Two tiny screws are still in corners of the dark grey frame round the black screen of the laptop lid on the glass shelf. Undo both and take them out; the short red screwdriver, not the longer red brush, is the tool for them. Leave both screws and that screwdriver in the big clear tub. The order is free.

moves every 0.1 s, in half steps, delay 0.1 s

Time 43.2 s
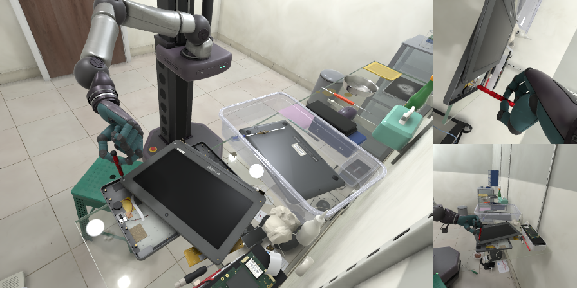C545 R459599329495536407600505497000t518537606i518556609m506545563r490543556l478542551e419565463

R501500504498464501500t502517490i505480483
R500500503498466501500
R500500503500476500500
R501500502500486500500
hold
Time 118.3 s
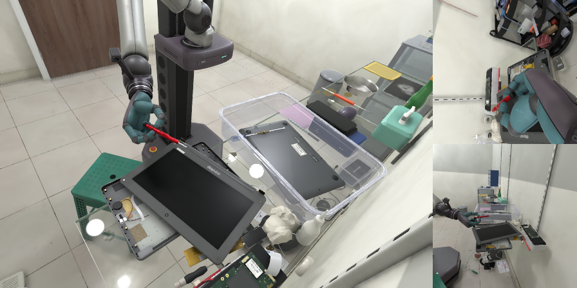C545 R479587345578494438448550430000t518534606i519555608m507544566r490542558l479541553e437524463

R501446502e499446498
R501446502e499446498
R501452502e496450495
R502466503e498462494
hold
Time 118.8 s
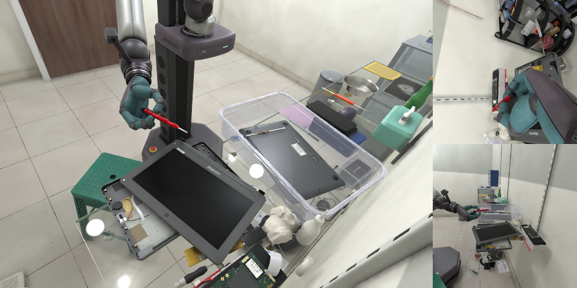C545 R479577345578494438448550431000t518534606i519555608m507544566r490542558l479541553e437513463

hold
hold
hold
R508498501501494502500t501504499i501495497m500500499r500501499l500500499
R514502499505490506500m500500498r500501498
R519504498509486508500t501505499i501494497
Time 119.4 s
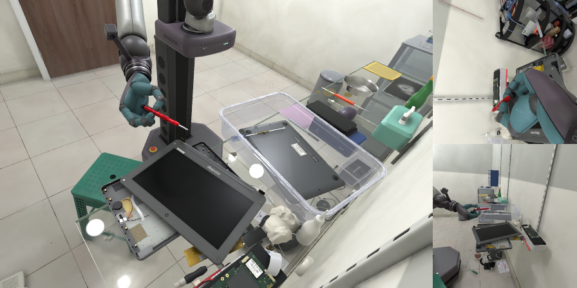C545 R479576345579495438449550430000t518534606i519555608m507544565r490542558l479541553e437510462

R519506498510484510500t500505498i501495497l500501499
R520504500511484511500m500501499
R517504499511484511500
R517502499511484514500
R516504501511484514500
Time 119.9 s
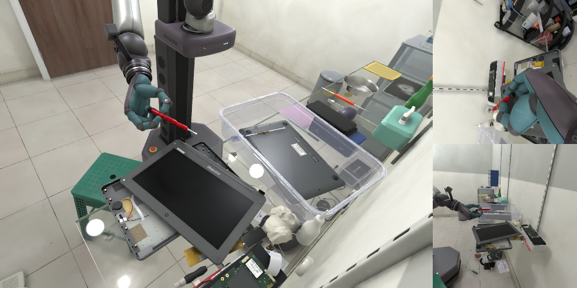C545 R484578345585504447453552428001t518534607i519555608m507545563r490543557l478542551e433513463

R512504503512484516500
R514504505515486516500
R512502506515486516500
R508500507518486517500
R506500508516486518500
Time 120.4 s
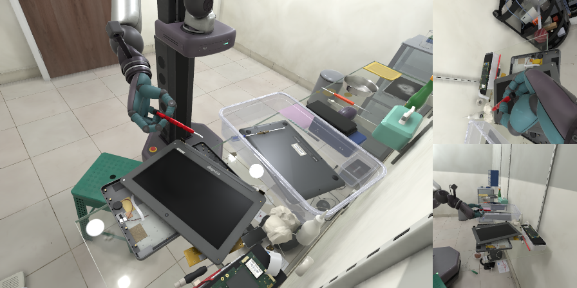C545 R486579345589517457455553428001t518534607i519555608m507545563r490543557l478542551e442507460

R503500508518486519500
R502500509518488519500
R497498510519488521500
R495498509517490522500
R491498507518490524500
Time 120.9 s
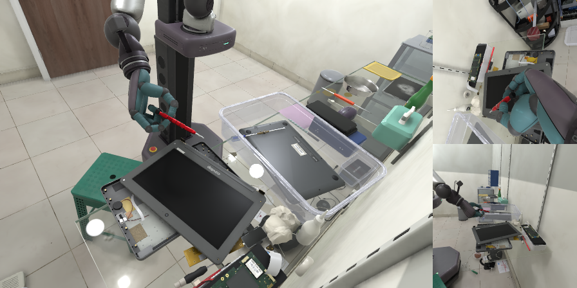C545 R487581347589533469455556431001t518534607i519555608m507545563r490543557l478542551e457500457

R488498507517492525500
R485498507517492525500
R482498506517494525500
R481498505516494528500
R477496503515496529500
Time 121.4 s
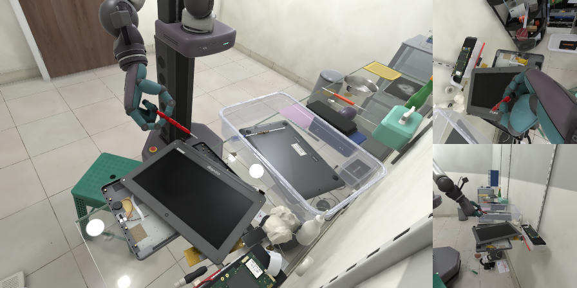C545 R484582348584551479449556435001t518534607i519555608m507545563r490543557l478542551e468497455

R476498501515496529500
R472498499513498530500
R470498498514498532500
R469498496513500533500
R468498494510500533500
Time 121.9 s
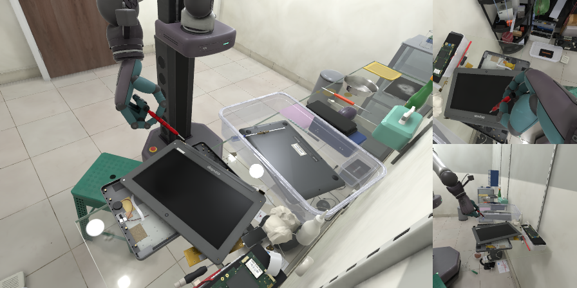C545 R479582348572568487440551439001t518534607i519555608m507545563r490543557l478542551e476497453

R465500491509502534500
R464502490507502535500
R465504487505504536500
R465502484504504538500
R465502481501504537500
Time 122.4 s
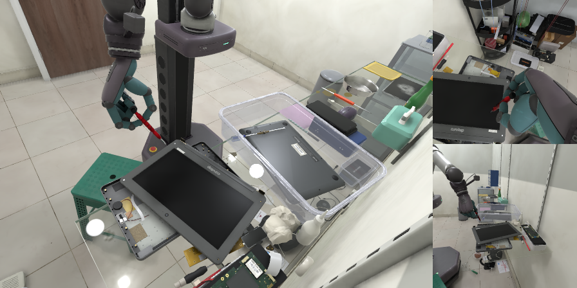C545 R471584346553584491428539442001t518534607i519555608m507545563r490543557l478542551e484499449

R467502480499504538500
R470506478497504538500
R472506476495506539500
R474510472492506539500
R476510473491506540500
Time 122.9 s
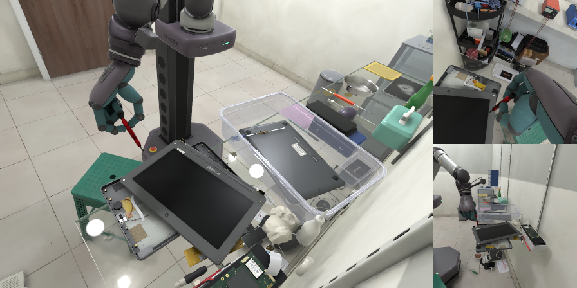C545 R463585341529595489419519445001t518534607i519555608m507545563r490543557l478542551e493503445

R481512469488506540500
R487512470487508538500
R493510478491514527500
R497510490494524515500
R502510499498534507500
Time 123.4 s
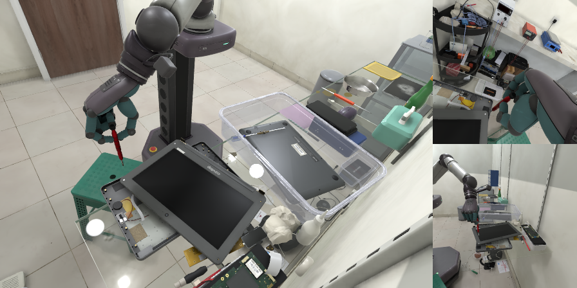C545 R459588335503598481414493449001t518534607i519555608m507545563r490543557l478542551e506511441

R502512503498542501500
R502514503498546501500
R502514503500548500500
R501514504500548500500
R501512504500548500500
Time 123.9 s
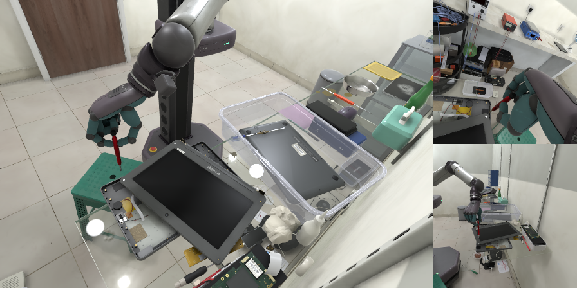C545 R459591334496598480404490474001t518534607i519555608m507545563r490543557l478542551e512521436

R501514504500548500500
R501514502500546500500
R502514503500544500500
R501510502500538500500
R501506504500526500500
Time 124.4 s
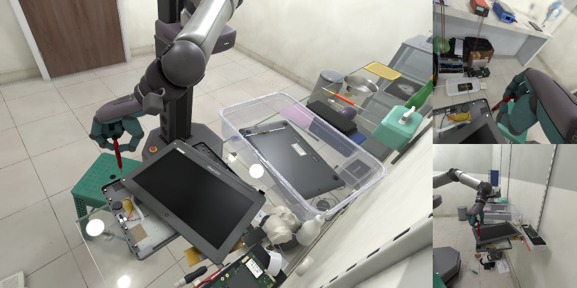C545 R459594334489598483401490507001t518534607i519555608m507545563r490543557l478542551e510534430

hold
hold
hold
hold
hold
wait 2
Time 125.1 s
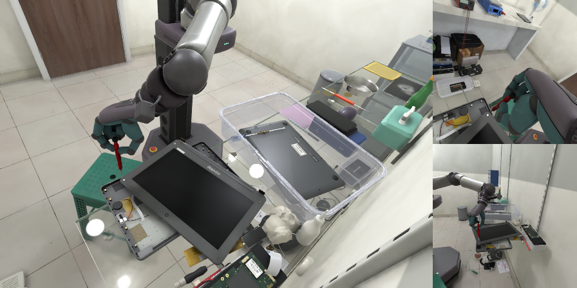C545 R459595334487598484402490518001t518534607i519555608m507545563r490543557l478542551e506540428

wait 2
R501502504
R501506504
R502512506
R502514506
R501516504
R501514504
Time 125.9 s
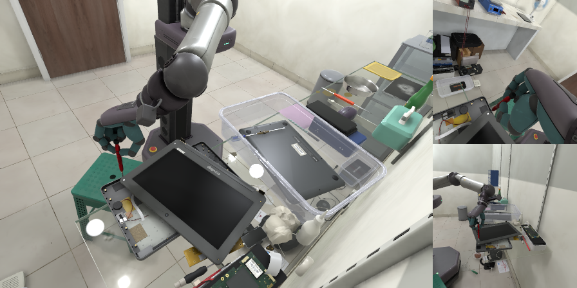C545 R459597335487598484402490518001t518534607i519555608m507545563r490543557l478542551e507540428

hold
hold
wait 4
R500500503
hold
hold
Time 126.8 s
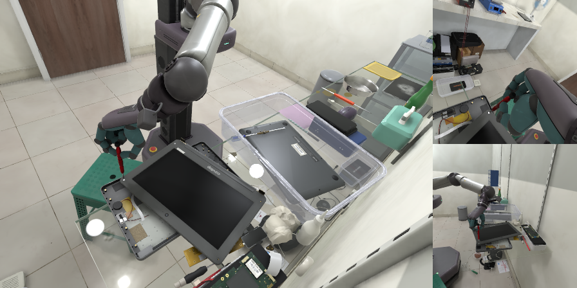C545 R459599335487598484402490518001t518534607i519555608m507545563r490543557l478542551e507540428

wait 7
R501500502
hold
hold
hold
hold
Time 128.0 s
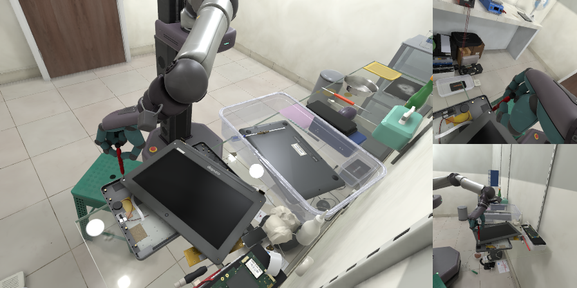C545 R459599335487598484402490518001t518534607i519555608m507545563r490543557l478542551e507541428

hold
hold
R501500504
hold
hold
R500498503
hold
Rt501506497r499501499
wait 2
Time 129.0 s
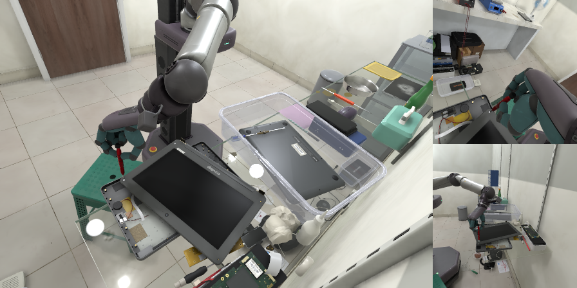C545 R459600335487598484402490518001t518534607i519555608m507545563r490543556l478542551e507541428

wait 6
R500500503
hold
hold
hold
R500498503500486500500
R498498504500472500500
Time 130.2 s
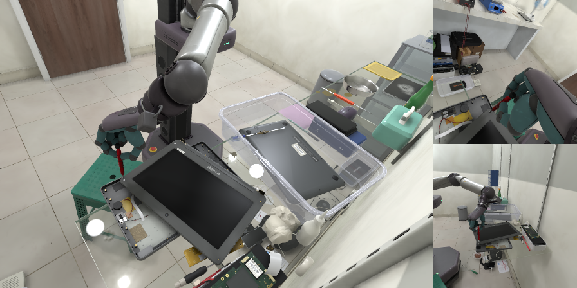C545 R459600335487598484402490518001t518534607i519555608m507545563r489543556l478542551e507541428

R498498504500460500500
R498498504500454500500
R498498504500452500500
R498498504500452500500
R498498504500454500500
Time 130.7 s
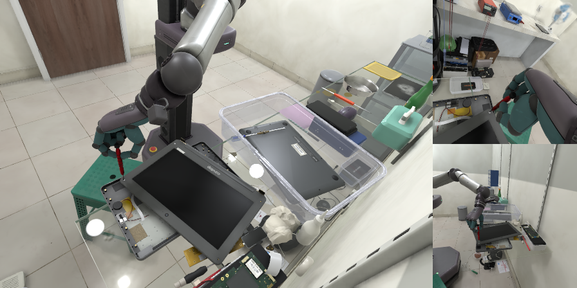C545 R459600335492598482401491493001t518535607i519555608m507545563r489543556l478542551e513531432

R498498504498454501500
R498498501498454501500
R498498501500454500500
R497498502500454500500
R494500502499454498500
